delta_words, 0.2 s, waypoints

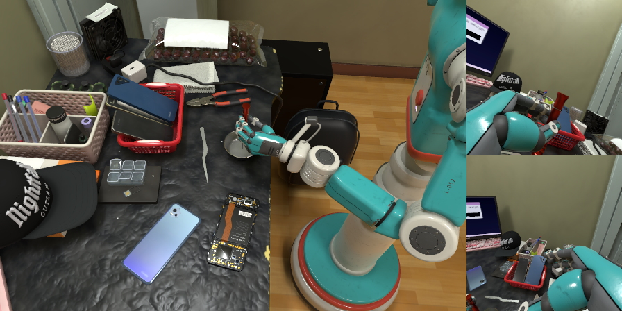R 66 288 687, -17 61 -77, -98 -5 17, 63, tips 10 -8 81, 14 69 82, 3 70 83, -8 70 80, -19 69 68. L 37 505 469, -46 6 88, 86 28 43, 6, tips 13 -26 81, 13 -43 84, 2 -40 83, -8 -38 80, -14 -26 40. Camera 632, 2 80 60, 100 -2 0

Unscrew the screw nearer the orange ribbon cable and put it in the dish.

R right 0 tipaway 0 L close 6t498487494i500511497m500505498r500501500l501500500
